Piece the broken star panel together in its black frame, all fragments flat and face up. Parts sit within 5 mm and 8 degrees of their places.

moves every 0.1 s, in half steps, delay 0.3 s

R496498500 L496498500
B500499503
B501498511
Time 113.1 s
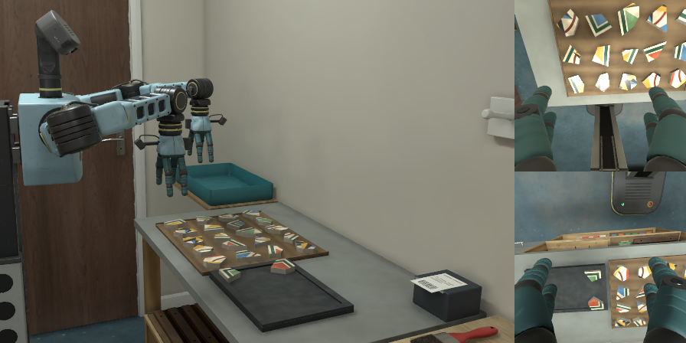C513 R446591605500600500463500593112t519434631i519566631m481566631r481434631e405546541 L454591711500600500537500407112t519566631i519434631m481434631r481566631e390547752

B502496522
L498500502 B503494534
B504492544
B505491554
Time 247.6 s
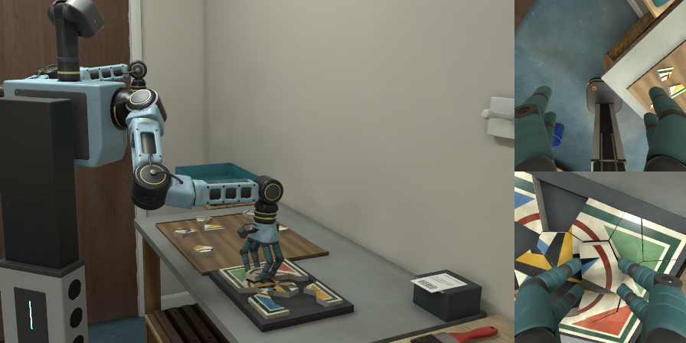C513 R505649605494600495429500571039t519472630i519528631m481528631r481472631e436587586 L392580768500600500594500467112t519566631i519434631m481434631r481566631e319535747

hold
hold
R498498498
R498498498
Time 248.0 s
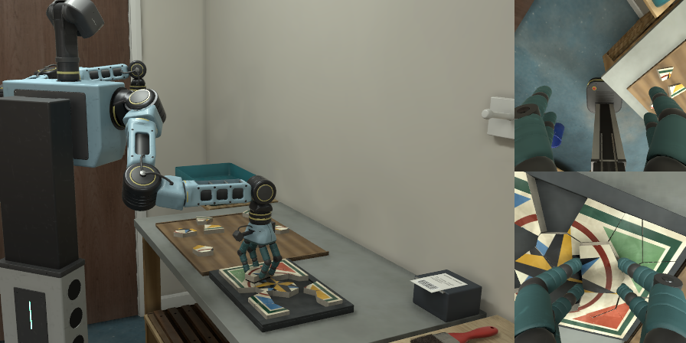C513 R504649605500600500429500571039t519472630i519528631m481528631r481472631e430588585 L392579768500600500594500467112t519566631i519434631m481434631r481566631e319535747

R498500498500498500500
R498504500
R498506500
R498508500
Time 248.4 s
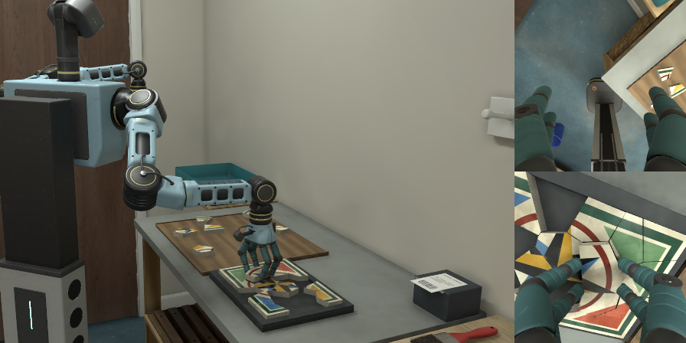C513 R504649605500600500429500571039t519472630i519528631m481528631r481472631e430588585 L392580768500600500594500467112t519566631i519434631m481434631r481566631e319535747

hold
R498504498
R498500498
hold
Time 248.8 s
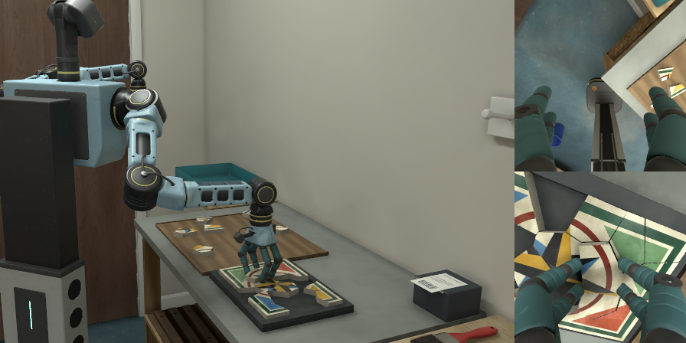C513 R504650605500600500429500570039t519472630i519528631m481528631r481472631e431588586 L392580768500600500594500467112t519566631i519434631m481434631r481566631e319535747

hold
Rt500505499i500492498m500491498r500508498
Rt500501500i500501500m500501500r500501500
Rt500498500i500502500m500502500r500498500
Rt500496500i500504500m500504500r500496500
Rt500492500i500507500m500507500r500493500
Rr500493500
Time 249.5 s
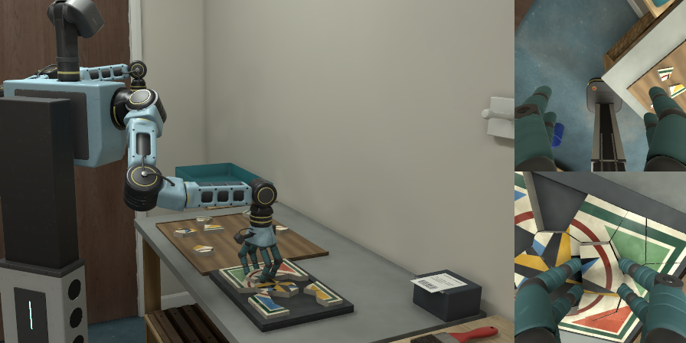C513 R504650605500600500429500570042t519472631i519529631m481530631r481471631e431588586 L392580768500600500594500467112t519566631i519434631m481434631r481566631e319535747

Rm500504500r500495500
Ri500502500
R498496500
R498494500
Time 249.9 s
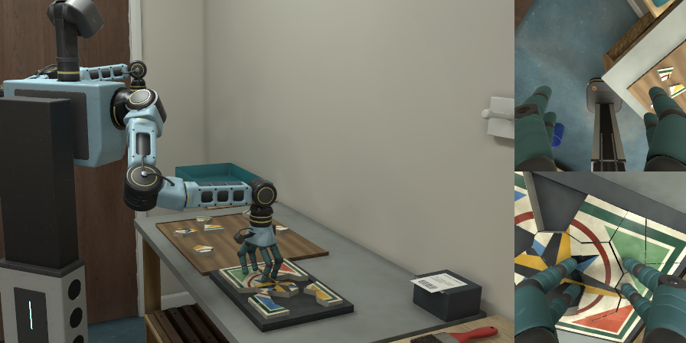C513 R504650605500600500429500570055t519464631i519535631m481536631r481465631e431588586 L392580768500600500594500467112t519566631i519434631m481434631r481566631e319535747

R493490505500494500500
R486486516500484500500e490502501
R470484540502464500500e481514508
R452486570502440500500e475512507
R433492601500422500500
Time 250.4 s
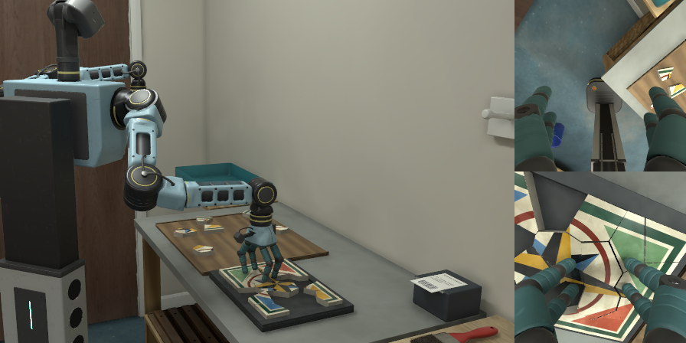C513 R504650605500600500428500570056t519463631i519536631m481536631r481464631e431588586 L392580768500600500594500467112t519566631i519434631m481434631r481566631e319535747

R418496623500410500500
R409498636500408500500
R404498642502406502500
R404498642502406502500
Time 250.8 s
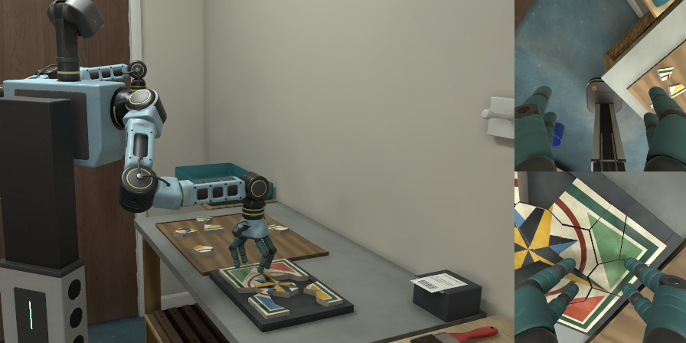C513 R498648615500600500411500546056t519463631i519536631m481536631r481464631e427589586 L392579768500600500594500467112t519566631i519434631m481434631r481566631e319535747

R404498644502406502500
R404498644502406502500
R402498645502406502500e603512540
R402500643502406502500e618520561
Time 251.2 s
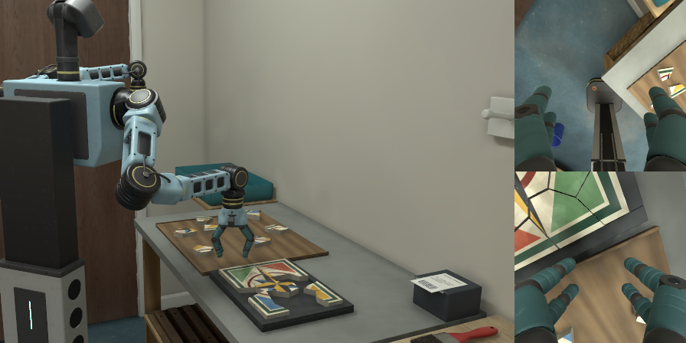C513 R483647639500600499400500493056t519463631i519536631m481536631r481464631e429587585 L392580768500600500594500467112t519566631i519434631m481434631r481566631e319535747

R402500643502406502500e621528588
R404500642502406502500e621532617
R404498642502406502500e613530642
R411500633502406502500e593526652
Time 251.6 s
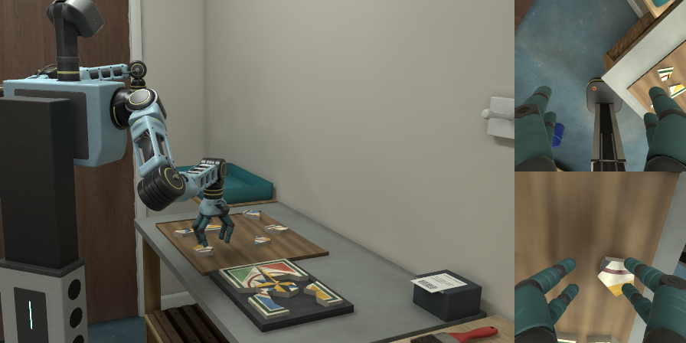C513 R467647664501600499418500442056t519463631i519536631m481536631r481464631e445589591 L392579768500600500594500467112t519566631i519434631m481434631r481566631e319535747

R418502623502408502500e565522653
R433504601500420502500e540514630
R450504574500438500500
R469502544502458502500
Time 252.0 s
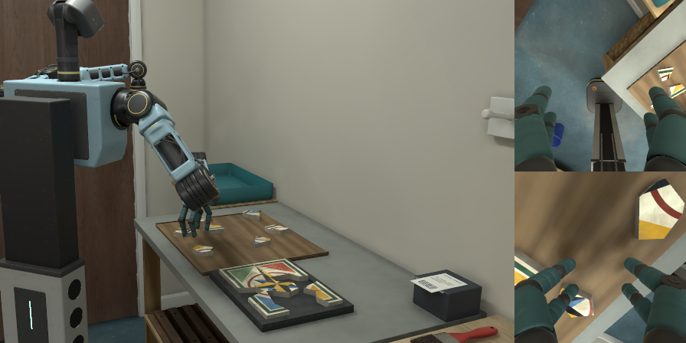C513 R451648688500600500461500408056t519463631i519536631m481536631r481464631e464595613 L392580768500600500594500467112t519566631i519434631m481434631r481566631e319535747

R484502520502478502500
hold
hold
hold
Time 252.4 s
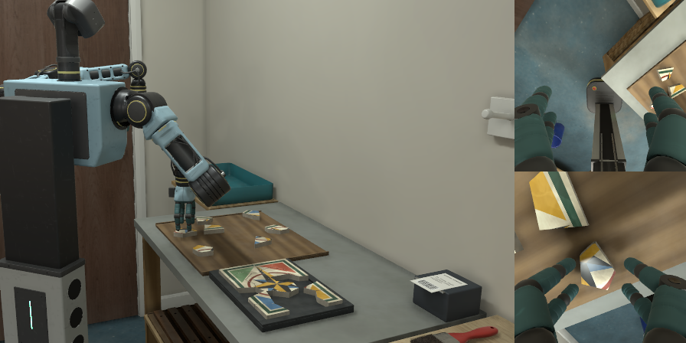C513 R442648703501600499500499400056t519463631i519536631m481536631r481464631e468598631 L392580768500600500594500467112t519566631i519434631m481434631r481566631e319535747

hold
hold
R498514500
R498526500
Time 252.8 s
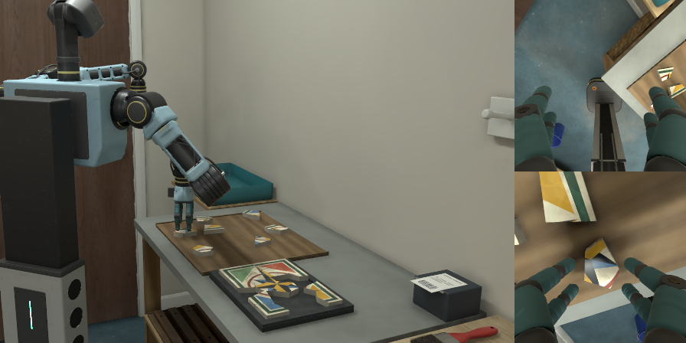C513 R441649703500600500504500400056t519463631i519536631m481536631r481464631e468598632 L392580768500600500594500467112t519566631i519434631m481434631r481566631e319535747

R498532500
R498526498
R498516498
hold
hold
